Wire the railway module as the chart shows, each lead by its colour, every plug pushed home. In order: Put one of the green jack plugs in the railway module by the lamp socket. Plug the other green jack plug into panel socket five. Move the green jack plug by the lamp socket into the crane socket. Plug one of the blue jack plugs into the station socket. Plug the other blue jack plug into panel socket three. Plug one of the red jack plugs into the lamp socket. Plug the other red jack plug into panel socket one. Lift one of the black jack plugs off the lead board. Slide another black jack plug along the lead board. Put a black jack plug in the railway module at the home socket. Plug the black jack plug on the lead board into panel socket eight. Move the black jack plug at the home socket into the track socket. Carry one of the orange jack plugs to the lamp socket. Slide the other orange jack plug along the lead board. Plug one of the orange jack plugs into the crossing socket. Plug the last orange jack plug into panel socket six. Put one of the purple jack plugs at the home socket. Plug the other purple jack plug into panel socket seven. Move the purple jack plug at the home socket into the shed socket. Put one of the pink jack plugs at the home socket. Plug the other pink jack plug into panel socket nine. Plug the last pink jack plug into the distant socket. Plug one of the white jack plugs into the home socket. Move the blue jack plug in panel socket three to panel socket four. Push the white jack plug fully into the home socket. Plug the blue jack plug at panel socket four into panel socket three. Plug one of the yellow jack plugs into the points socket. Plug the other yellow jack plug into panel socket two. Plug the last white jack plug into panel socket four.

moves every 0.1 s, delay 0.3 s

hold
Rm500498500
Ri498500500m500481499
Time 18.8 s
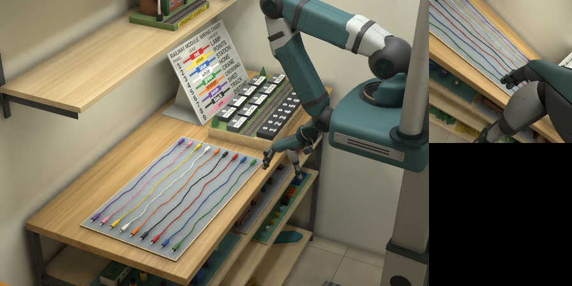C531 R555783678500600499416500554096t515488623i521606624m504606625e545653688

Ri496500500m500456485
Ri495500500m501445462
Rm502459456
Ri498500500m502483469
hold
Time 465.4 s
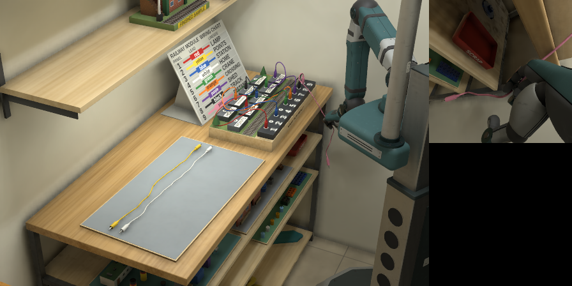C531 R628840833529593524437500577030t516516607i516578608m506544575e633702802

hold
hold
hold
hold
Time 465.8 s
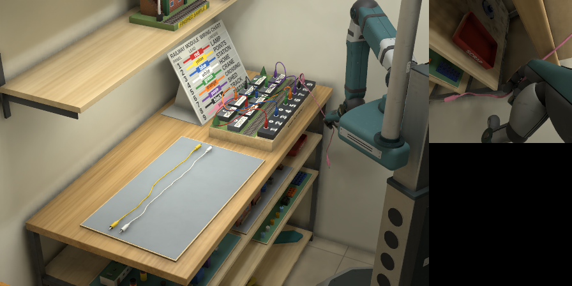C531 R628840833529593524437500577030t516516607i516578608m506544575e633702802

hold
hold
hold
hold
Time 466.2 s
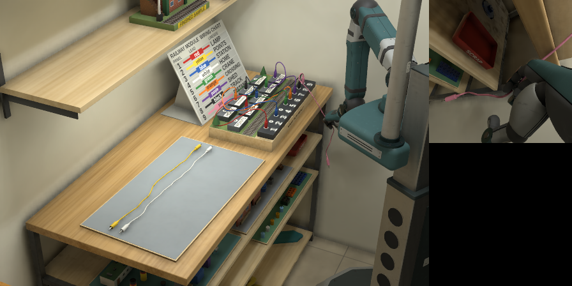C531 R628840833529593524437500577030t516516607i516578608m506544575e633702802

hold
hold
hold
hold
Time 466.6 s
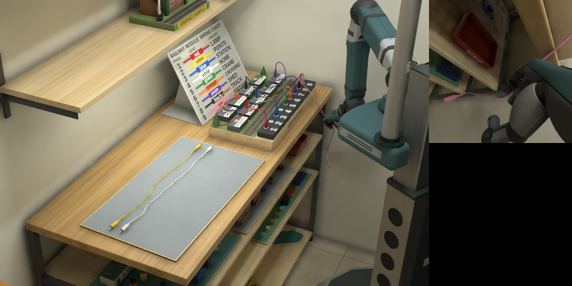C531 R628840833529593524437500577030t516516607i516578608m506544575e633702802

hold
hold
hold
hold
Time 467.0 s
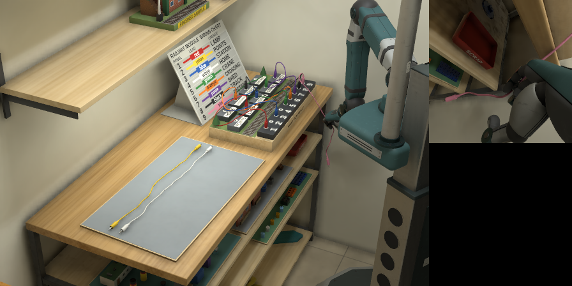C531 R628840833529593524437500577030t516516607i516578608m506544575e633702802

hold
hold
hold
hold
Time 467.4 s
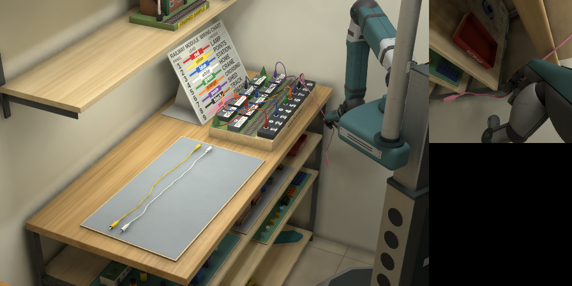C531 R628840833529593524437500577030t516516607i516578608m506544575e633702802

hold
hold
hold
hold
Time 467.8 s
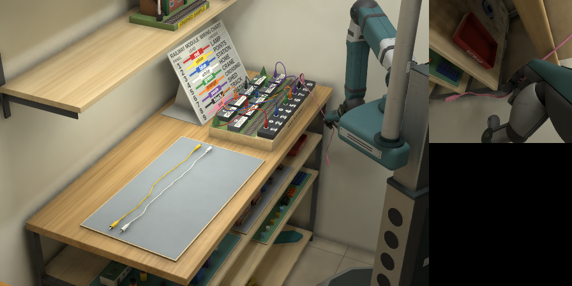C531 R628840833529593524437500577030t516516607i516578608m506544575e633702802

hold
hold
hold
hold
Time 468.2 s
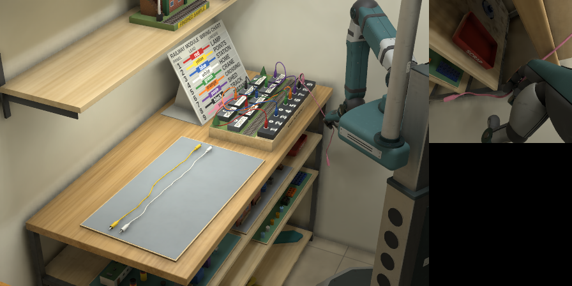C531 R628840833529593524437500577030t516516607i516578608m506544575e633702802

hold
hold
hold
hold
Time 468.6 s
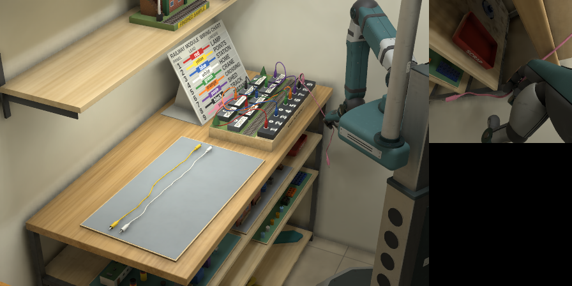C531 R628840833529593524437500577030t516516607i516578608m506544575e633702802

hold
hold
hold
hold
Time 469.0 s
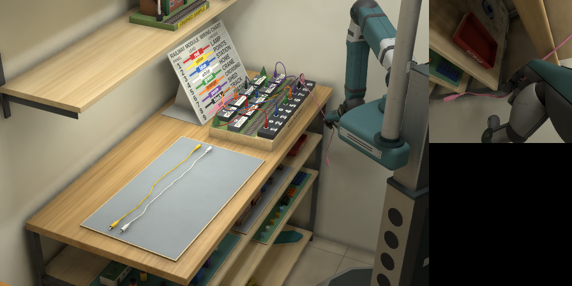C531 R628840833529593524437500577030t516516607i516578608m506544575e633702802

hold
hold
hold
hold
